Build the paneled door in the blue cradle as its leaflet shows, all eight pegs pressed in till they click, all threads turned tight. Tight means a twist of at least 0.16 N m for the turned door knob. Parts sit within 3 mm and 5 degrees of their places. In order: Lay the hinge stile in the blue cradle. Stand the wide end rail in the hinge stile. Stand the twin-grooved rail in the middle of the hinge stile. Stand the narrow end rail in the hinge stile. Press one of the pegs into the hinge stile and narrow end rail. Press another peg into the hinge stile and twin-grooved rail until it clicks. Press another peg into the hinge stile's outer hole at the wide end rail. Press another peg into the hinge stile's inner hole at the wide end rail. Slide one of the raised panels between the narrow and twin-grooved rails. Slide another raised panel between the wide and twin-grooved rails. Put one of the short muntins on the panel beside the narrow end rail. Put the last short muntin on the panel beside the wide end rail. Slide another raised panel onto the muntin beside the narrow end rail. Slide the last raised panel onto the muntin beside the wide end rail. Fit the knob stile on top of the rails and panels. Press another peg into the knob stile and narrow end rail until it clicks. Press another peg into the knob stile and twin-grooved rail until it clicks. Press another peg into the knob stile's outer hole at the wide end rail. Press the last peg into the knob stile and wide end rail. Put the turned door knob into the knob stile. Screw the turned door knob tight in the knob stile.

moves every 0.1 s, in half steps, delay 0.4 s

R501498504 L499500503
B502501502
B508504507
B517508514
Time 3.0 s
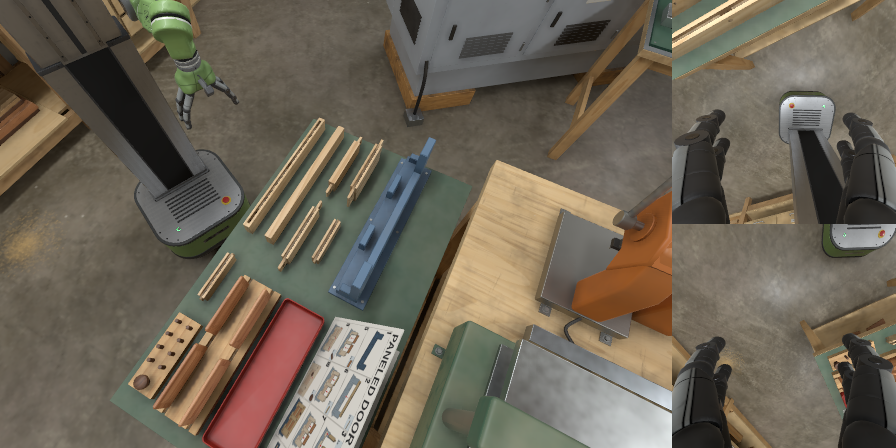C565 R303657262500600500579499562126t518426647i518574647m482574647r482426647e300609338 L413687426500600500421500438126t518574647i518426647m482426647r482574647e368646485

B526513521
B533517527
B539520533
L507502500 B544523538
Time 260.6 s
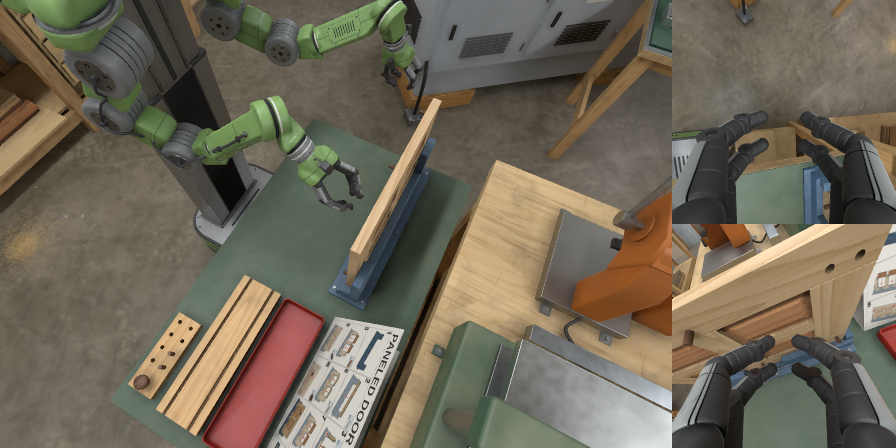C565 R509679349565568467434529430018t518483647i518517647m482517647r482484647e407680387 L556702472534593510583475449035t519525646i518474647m482474647r482525647e463672474

R446526436528526506500
R444528437528526503500
R443530438527526504500
R440530438528526506500
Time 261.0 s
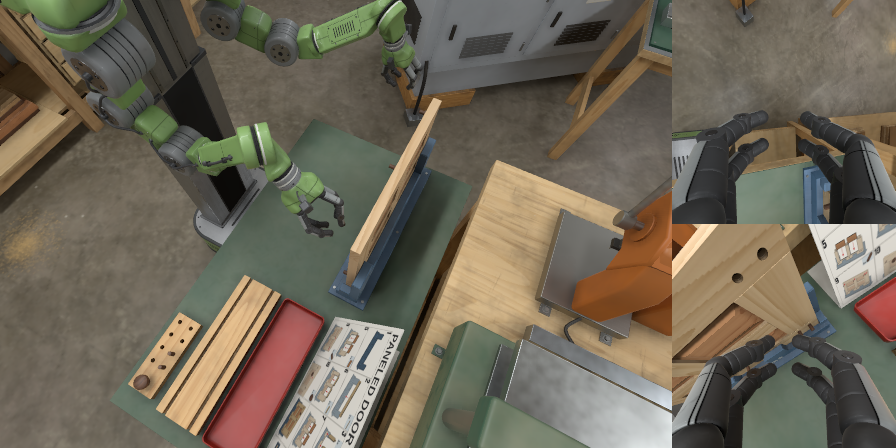C565 R500684337558577472424539448018t518483647i518517647m482517647r482483647e407679383 L556701472534593510583475449035t519525646i518474647m482474647r482525647e463672474

R435532439528524506500
R431534437527526504500
R430536438527526504500
R428536440527526504500
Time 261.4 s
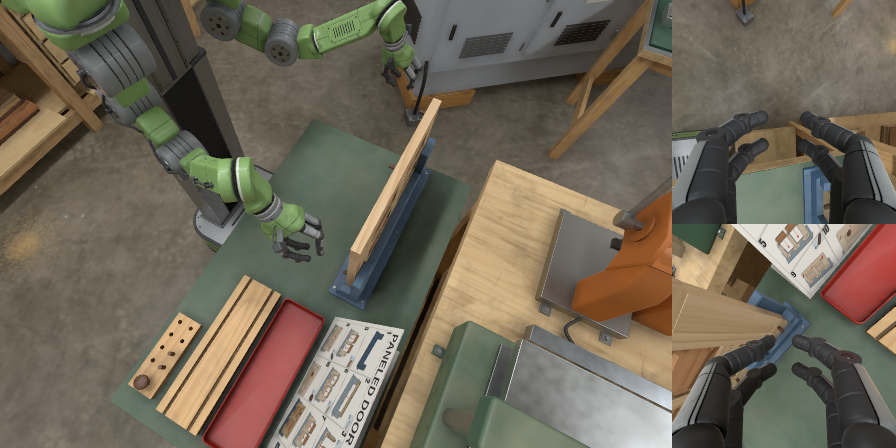C565 R487691322550584480414545476018t518483647i518517647m482517647r482483647e407679379 L556701472534593510583475449035t519525646i518474647m482474647r482525647e463672474

R425538439527526504500
R423538439527526504500
R419538442527526504500
R416538444527526504500
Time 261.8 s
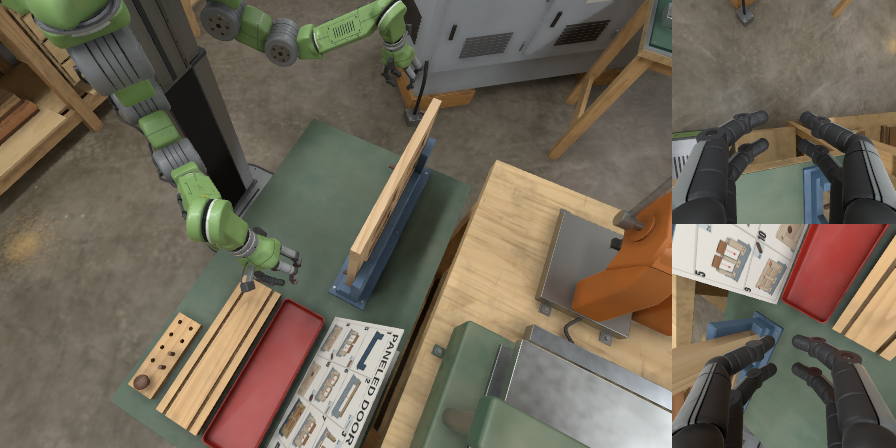C565 R472699309545589490411545502018t518483647i518517647m482517647r482483647e407678374 L556701472534593510583475449035t519525646i518474647m482474647r482525647e463672474

R415536445527526504500
R412536448527526504500
R409534448527528504500
R407532452528528506500
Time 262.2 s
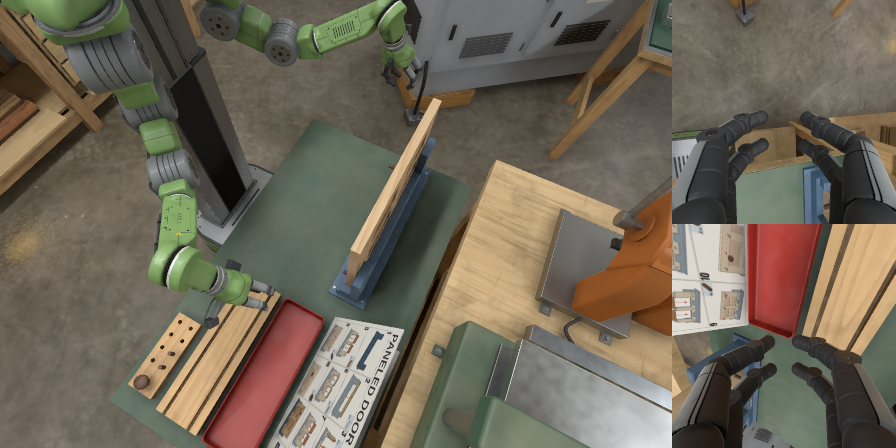C565 R456707296542591500413540528018t518483647i518517647m482517647r482483647e405676365 L556701472534593510583475449035t519525646i518474647m482474647r482525647e463672474

R405528453526526507500
R402526455525526506500
R402522458525526506500
R403520463525526506500
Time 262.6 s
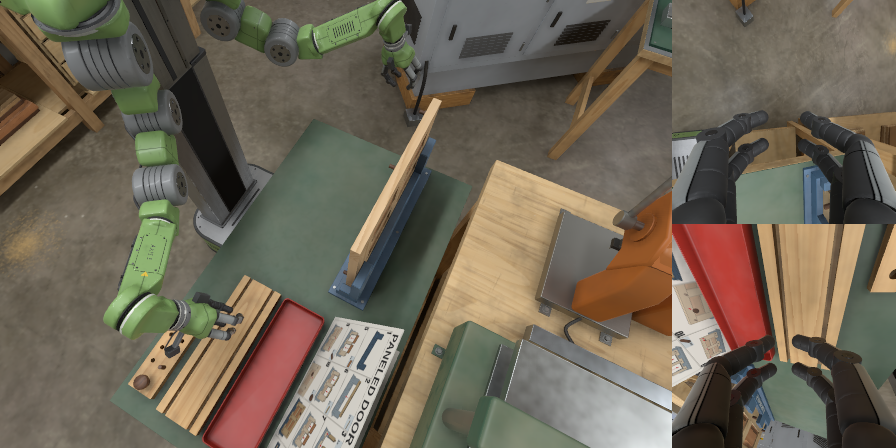C565 R437715285541591511420530552018t518483647i518517647m482517647r482483647e401673354 L556701472534593510583475449035t519525646i518474647m482474647r482525647e463672474

R412516468522522508500
R425514473518520506500
R445508480512514506500
R463504489508510504500
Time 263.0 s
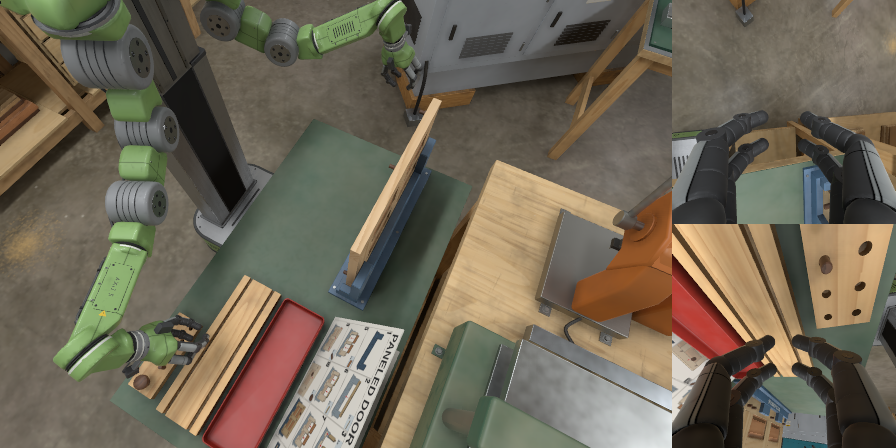C565 R416721275541588522431514571018t518483647i518517647m482517647r482483647e394668340 L556701472534593510583475449035t519525646i518474647m482474647r482525647e463672474

R481500495
R493498501500502503500
R500498503
hold
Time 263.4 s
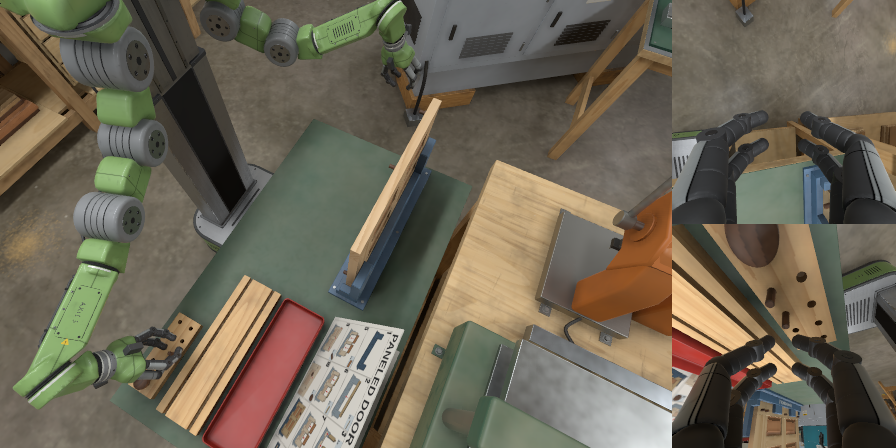C565 R402724270541586529441502581018t518483647i518517647m482517647r482483647e387661328 L555701472534593510583475449035t519525646i518474647m482474647r482525647e463672474

hold
hold
R500498503
R501498504
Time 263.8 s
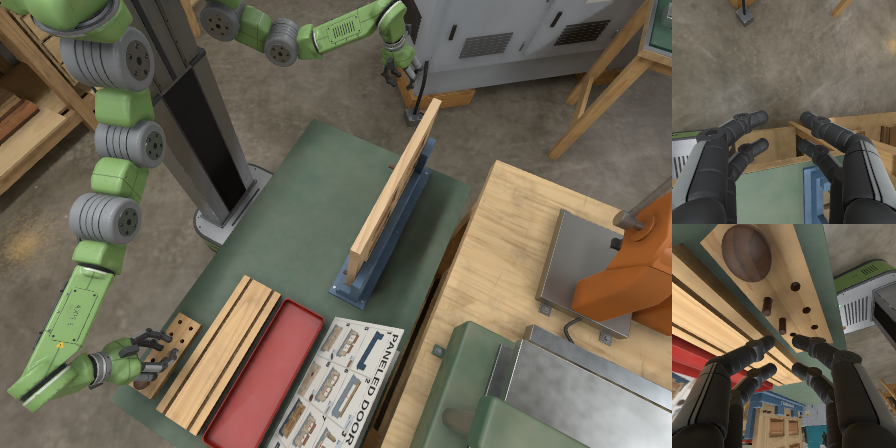C565 R400724269541587529442500582018t518483647i518517647m482517647r482483647e386660327 L556701472534593511583475449035t519525646i518474647m482474647r482525647e463672474

hold
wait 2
R503506503
R504514505
R505522503
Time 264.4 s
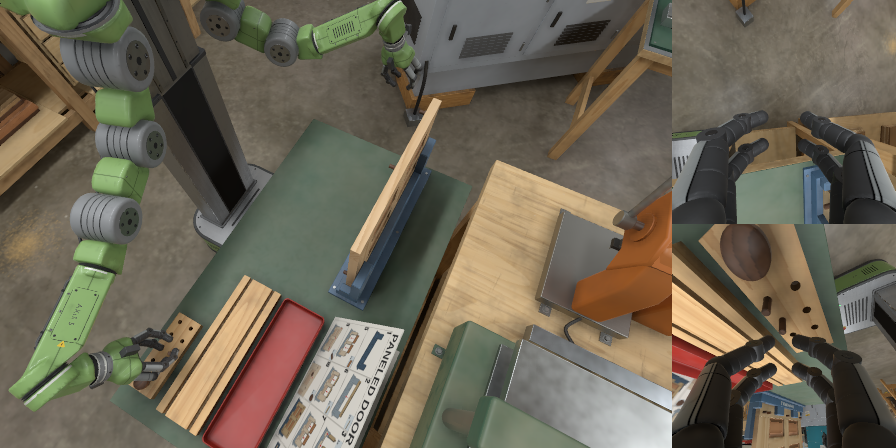C565 R400724270541587529442500582018t518483647i518517647m482517647r482483647e386660327 L556701472534593511583475449035t519525646i518474647m482474647r482525647e463672474

R505526503
R504520505
R501512504
hold
R500500503
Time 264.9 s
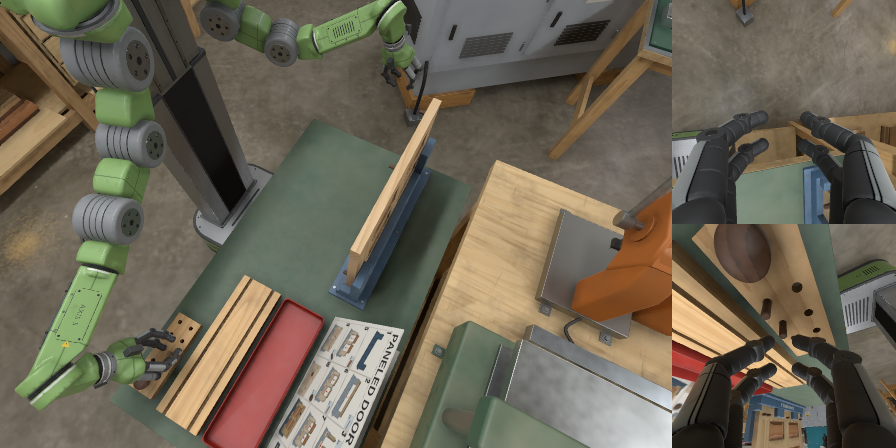C565 R401727270541587529442500582018t518483647i518517647m482517647r482483647e386662327 L556701472534593511583475449035t519525646i518474647m482474647r482525647e463672474

hold
hold
Rt500503500i500497500m500497500r500503500
Rt500506500i500494500m500494500r500505500
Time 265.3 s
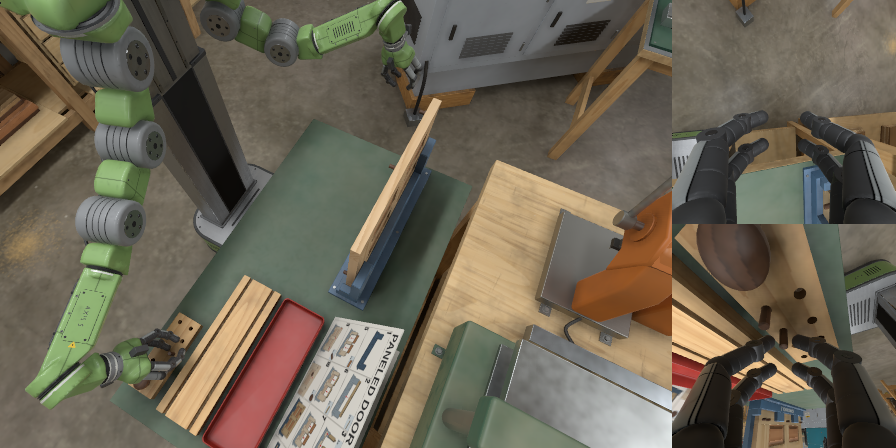C565 R402731270541587529442500581018t518483647i518517647m482517647r482483647e387663327 L556701472534593511583475449035t519525646i518474647m482474647r482525647e463672474

Rr500505500
Rt500506500i500494500m500494500r500506500
Rt500506500i500494500m500494500r500506500
Rt500501500i500499500m500494500r500506500
Ri500499499m500495500r500506500
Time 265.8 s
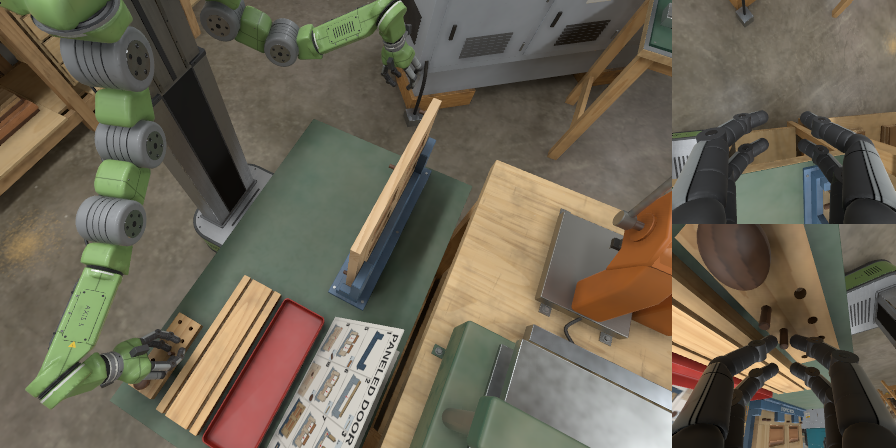C565 R402731270541587529442500582013t518486647i518515647m482514647r482485647e387663327 L556701472534593511583475449035t519525646i518474647m482474647r482525647e463672474

Rt500507497i500490496m500494497r500506497
Rt500512495i500484493m500489494r500511494
Rt500515494i500480491m500484491r500515491
Ri500480491m500485492
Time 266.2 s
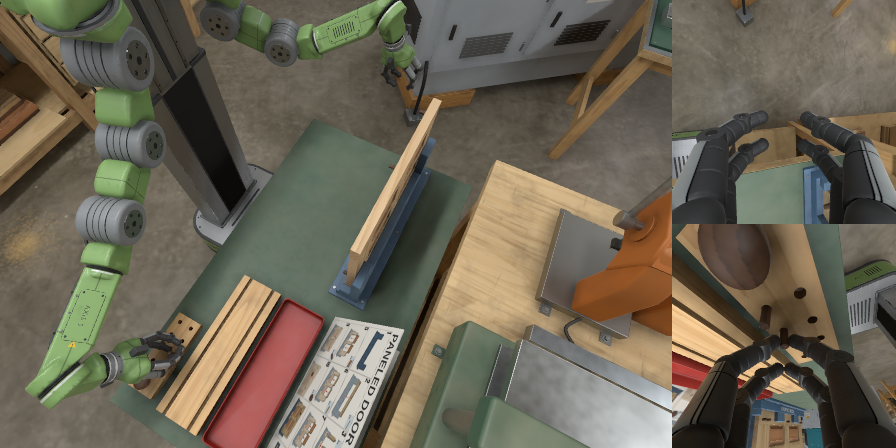C565 R402731270541587529442500582007t518489648i518512648m482507647r482492647e387663327 L556701472534593511583475449035t519525646i518474647m482474647r482525647e463672474

Rt500513494
hold
hold
R500486503
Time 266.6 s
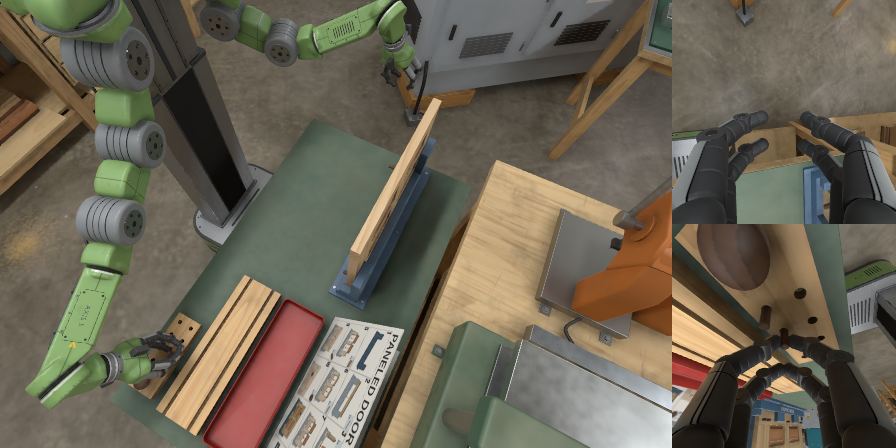C565 R402731270541587529442500582005t518491647i518511647m482505646r482494646e387663327 L556701472534593511583475449035t519525646i518474647m482474647r482525647e463672474

R500472503
R500456503
R500446503
R500452503
R500466503
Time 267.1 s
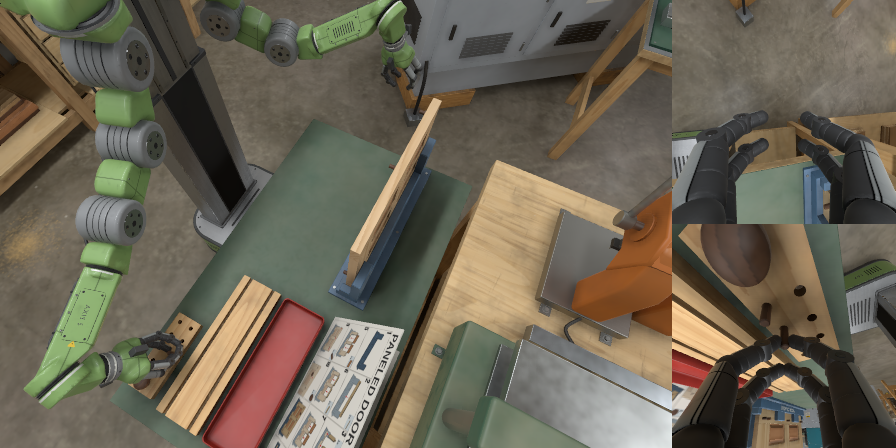C565 R402730270541587529442500582005t519491647i518511647m482505646r482494646e387663328 L556701472534593511583475449035t519525646i518474647m482474647r482525647e463672474

R500480503
hold
hold
hold
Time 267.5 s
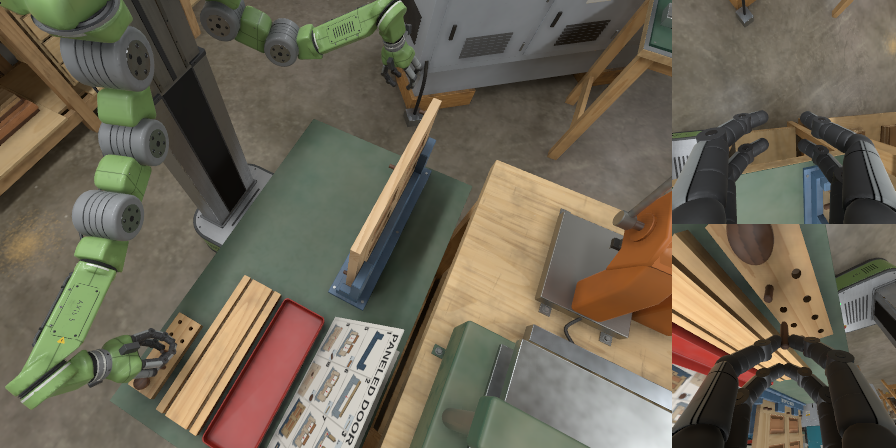C565 R402720270541587528442500582005t519491647i518511647m482505646r482494646e387660329 L556701472534593511583475449035t519525646i518474647m482474647r482525647e463672474

R504496505496496498500
R512494508492494496500
R522490511486490496500
R530486515481486492500
R538482518475482492500
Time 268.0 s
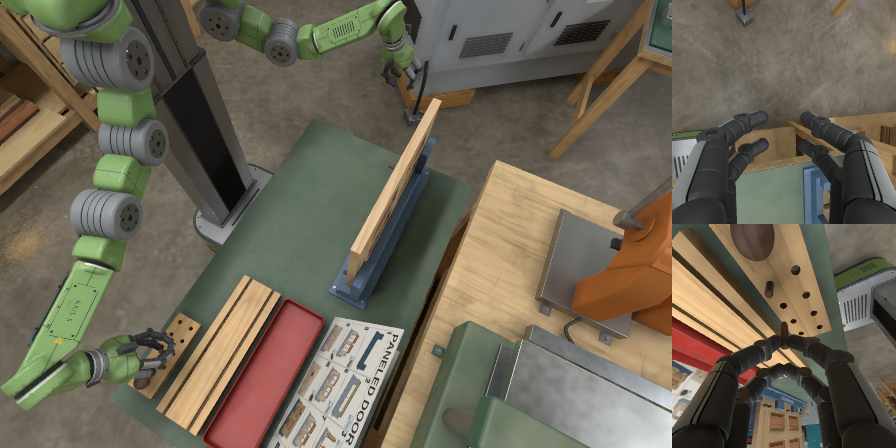C565 R402718270541587529442500582005t519491647i518511647m482505646r482494646e387658328 L556701472534593511583475449035t519525646i518474647m482474647r482525647e463672474

R545480520472480491500
R548480521471478493500
R546480522471476493500
R544480523469476494500
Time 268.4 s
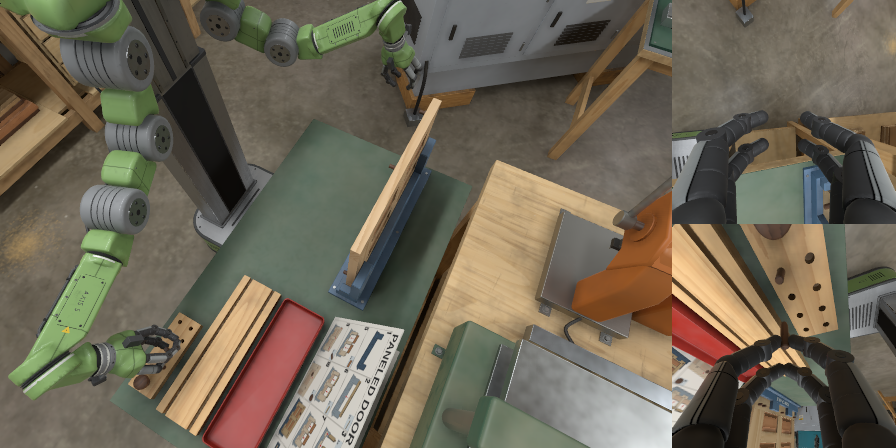C565 R405717271541588524438508578005t519491647i518511647m482505646r482494646e389662334 L555701472534593511583475449035t519525646i518474647m482474647r482525647e463672474

R543482522471476495500
R544482523471476495500
R544480523471476495500
R543480524471476495500
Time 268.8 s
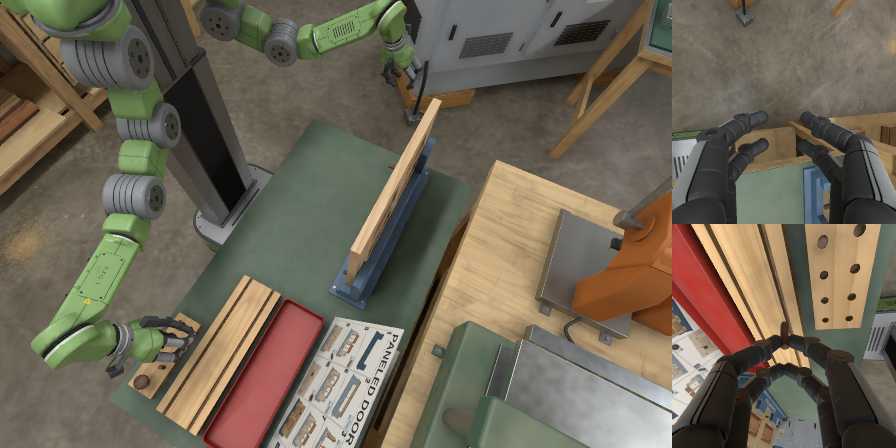C565 R416713275544589511426529561004t519491647i518511647m482505646r482494646e393668345 L556701472534593511583475449035t519525646i518474647m482474647r482525647e463672474

R543480524472476497500
R544482526472476497500e508512545
R544480526470476498500e506512546
R543478527470476498500
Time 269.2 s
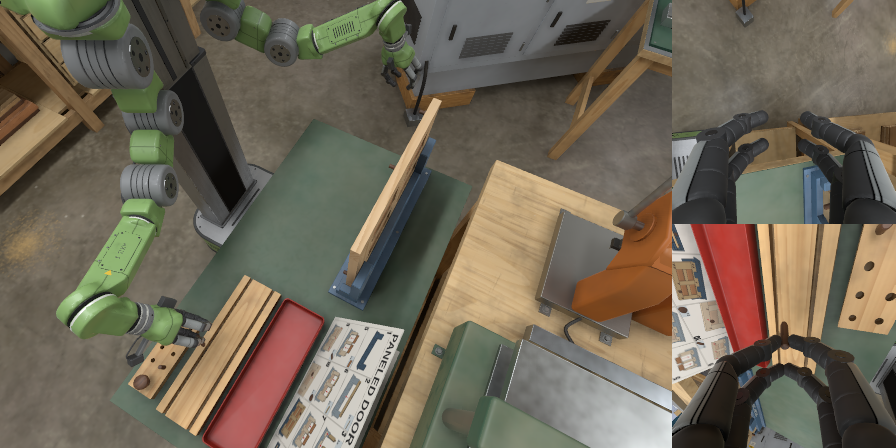C565 R425710279545589500419541542004t519491647i518511647m482505646r482494646e396673355 L556701472534593511583475449035t519525646i518474647m482474647r482525647e463672474

R545478528470476498500e506524536 Le500500500
R545476528470476498500
R547476529472476500500
R548474528470476501500
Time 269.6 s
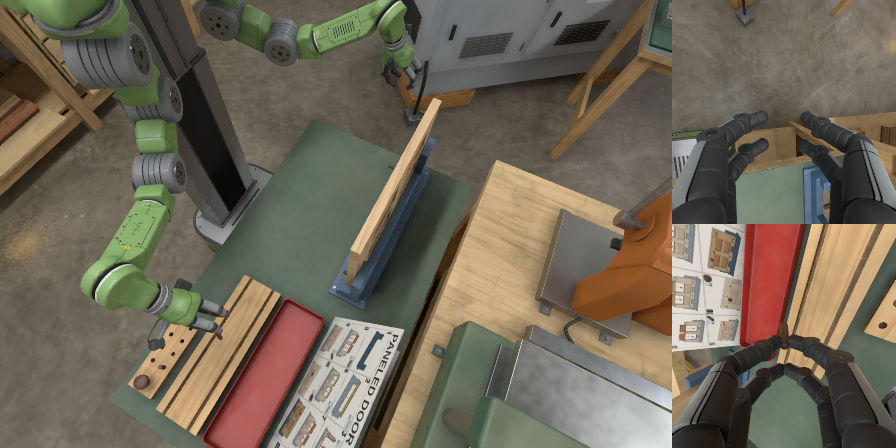C565 R436705284548587487414549513004t519491647i518511647m482505646r482494646e398676365 L556701472534593511583475449035t519525646i518474647m482474647r482525647e463672474

R549476529470476501500
R551474531470476501500
R551474531472476500500
R551474531470476501500
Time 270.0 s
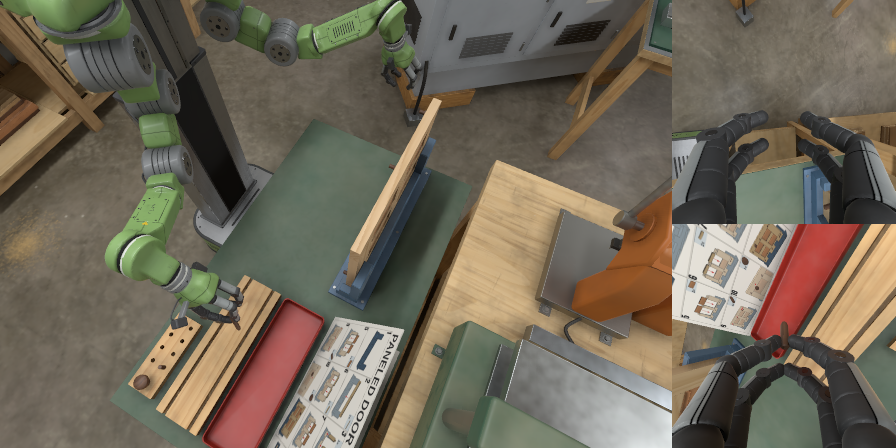C565 R446700290551583477414549487004t519491647i518511647m482505646r482494646e399680373 L556701472534593511583475449035t519525646i518474647m482474647r482525647e463671474

R551472531470476501500
R553472534470476501500
R555472536470476501500
R553472537470478504500
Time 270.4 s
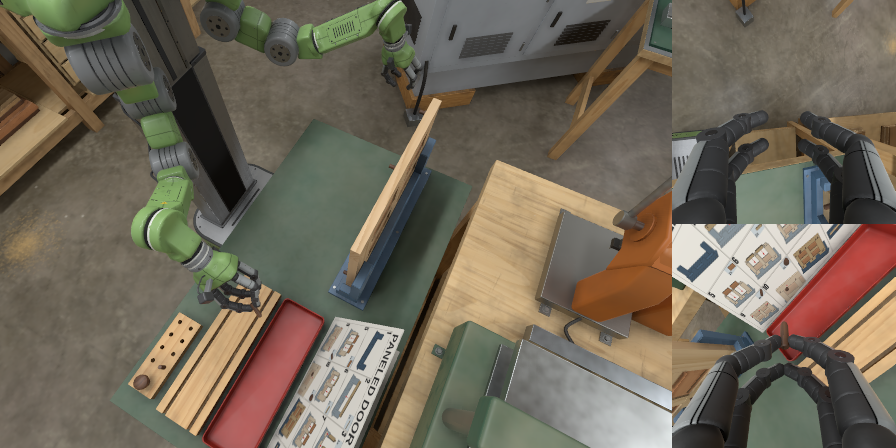C565 R456695295554578469417543465004t519491647i518511647m482505646r482494646e400685378 L556701472534593511583475449035t519525646i518474647m482474647r482525647e463671474

R552472535470478504500
R555472536468478502500
R556472537468478502500
R554472538467478504500
